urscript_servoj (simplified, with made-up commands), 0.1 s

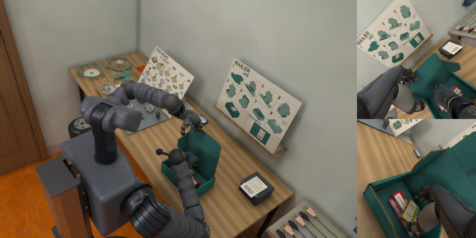R joints 37 12 -57 116 8 -98 35, 468 14 77, 10 -13 -99, 92 40 4, 65, tips 15 6 125, 21 86 125, 4 86 125, -13 87 121, -27 87 109. L joints 90 28 -67 118 63 -101 70, 481 40 300, 2 0 -100, -98 19 -2, 51, tips 15 -14 124, 21 -79 125, 4 -80 125, -12 -80 122, -27 -83 110. Torso joints 673. Base. Camera -234 -599 1211, 53 54 -66, 77 -64 9
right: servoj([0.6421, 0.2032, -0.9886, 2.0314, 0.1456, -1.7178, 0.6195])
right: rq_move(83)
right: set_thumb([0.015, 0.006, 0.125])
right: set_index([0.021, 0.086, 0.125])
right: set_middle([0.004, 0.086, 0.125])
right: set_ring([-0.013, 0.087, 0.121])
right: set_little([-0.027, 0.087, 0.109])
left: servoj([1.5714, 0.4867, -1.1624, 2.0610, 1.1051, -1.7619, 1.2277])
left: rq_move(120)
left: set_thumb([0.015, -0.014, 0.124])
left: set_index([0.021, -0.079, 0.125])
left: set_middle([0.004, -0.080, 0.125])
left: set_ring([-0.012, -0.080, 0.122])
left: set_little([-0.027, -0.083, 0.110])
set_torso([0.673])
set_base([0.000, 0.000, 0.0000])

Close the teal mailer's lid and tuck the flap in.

right: servoj([0.6022, 0.2266, -0.9971, 2.0846, 0.0656, -1.6826, 0.6798])
right: rq_move(101)
right: set_thumb([0.015, 0.010, 0.125])
right: set_index([0.021, 0.081, 0.125])
right: set_middle([0.004, 0.082, 0.125])
right: set_ring([-0.013, 0.081, 0.121])
right: set_little([-0.027, 0.082, 0.109])
left: servoj([1.6059, 0.3994, -1.1665, 1.8667, 1.1156, -1.7393, 1.1326])
left: set_thumb([0.015, -0.013, 0.124])
left: set_index([0.021, -0.080, 0.125])
left: set_little([-0.027, -0.083, 0.109])
set_base([0.000, 0.000, -0.0004])
